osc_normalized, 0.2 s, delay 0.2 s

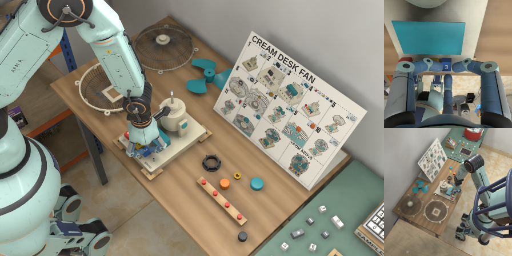R 302 -173 53, 0 0 -100, -49 -87 0, 20, tips 0 -19 133, 15 8 131, -15 8 132. Base. Camera -75 -794 1168, 39 43 -81, 74 -67 0

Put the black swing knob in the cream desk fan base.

[0.025, -0.292, 0.019, 0.000, -0.003, 0.143, 0.48, 0.000, 0.000, 0.000, 0.000, 0.000, 0.000, 0.000, 0.000, 0.000, 0.000, 0.000, 0.000]
